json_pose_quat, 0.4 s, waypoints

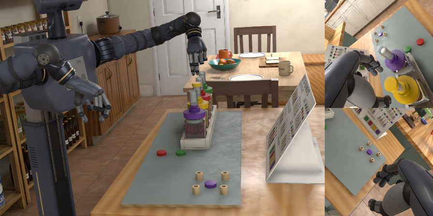R 500 -322 285, 0 0 -100, 77 64 0, 32, tips 15 23 125, 24 71 126, 7 71 126, -10 40 66, -21 40 59. L 466 331 285, 7 1 -100, -53 85 -3, 50, tips 15 -14 124, 23 -79 126, 7 -79 125, -10 -40 66, -21 -40 59. Base. Camera 1418 -1261 669, -56 78 -28, 83 56 -8
{"right": {"position": [0.500, -0.322, 0.285], "rotation": [0.000, 0.424, 0.906, 0.001], "gripper": 0.032, "thumb": [0.015, 0.023, 0.125], "index": [0.024, 0.071, 0.126], "middle": [0.007, 0.071, 0.126], "ring": [-0.010, 0.040, 0.066], "little": [-0.021, 0.040, 0.059]}, "left": {"position": [0.466, 0.331, 0.285], "rotation": [0.034, -0.276, 0.960, -0.007], "gripper": 0.050, "thumb": [0.015, -0.014, 0.124], "index": [0.023, -0.079, 0.126], "middle": [0.007, -0.079, 0.125], "ring": [-0.010, -0.040, 0.066], "little": [-0.021, -0.040, 0.059]}, "base": [0.000, 0.000, 0.000]}

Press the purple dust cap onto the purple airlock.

{"right": {"position": [0.500, -0.319, 0.285], "rotation": [0.000, 0.424, 0.906, 0.000]}, "left": {"position": [0.465, 0.333, 0.285], "rotation": [0.034, -0.277, 0.960, -0.008], "ring": [-0.010, -0.041, 0.066]}, "base": [-0.001, 0.000, 0.156]}
